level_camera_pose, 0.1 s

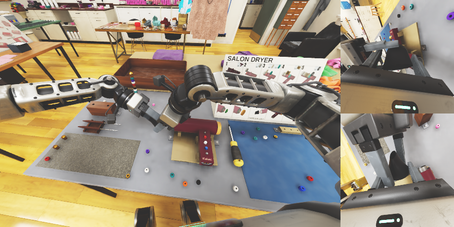R -33 318 253, -46 87 19, 38 0 93, 56. L -36 320 253, 80 50 -33, -29 80 52, 78. Base. Head -8 47. Camera 456, 0 73 68, 100 0 0
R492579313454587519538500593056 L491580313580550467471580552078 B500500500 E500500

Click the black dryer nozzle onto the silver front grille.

R492579313454587519538500593043 L489579314
